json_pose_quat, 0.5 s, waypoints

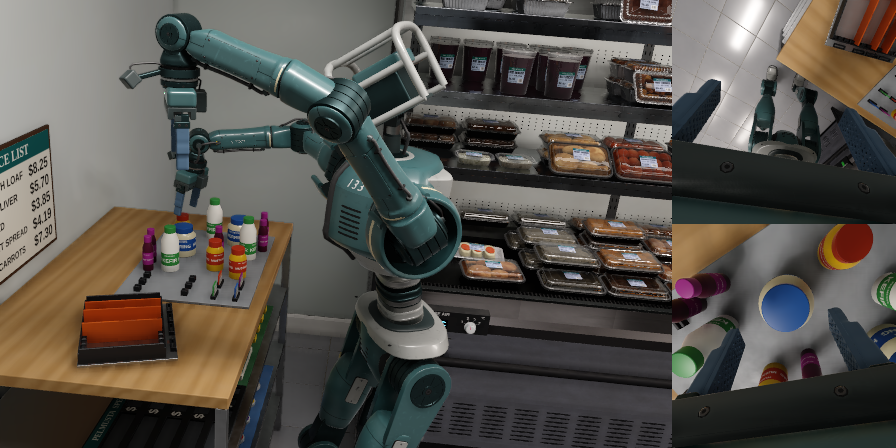R 408 -613 159, 16 -11 -98, -58 -82 0, 78. L 481 124 520, 0 0 -100, 0 -100 0, 110. Base. Camera 573 1338 850, -29 -89 -35, -96 28 7
{"right": {"position": [0.408, -0.613, 0.159], "rotation": [0.028, 0.948, -0.303, 0.095], "gripper": 0.078}, "left": {"position": [0.481, 0.124, 0.520], "rotation": [0.000, 1.000, 0.000, 0.000], "gripper": 0.110}, "base": [0.000, 0.000, 0.000]}

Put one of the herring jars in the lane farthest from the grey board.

{"right": {"position": [0.414, -0.617, 0.105], "rotation": [0.029, 0.948, -0.303, 0.094]}}
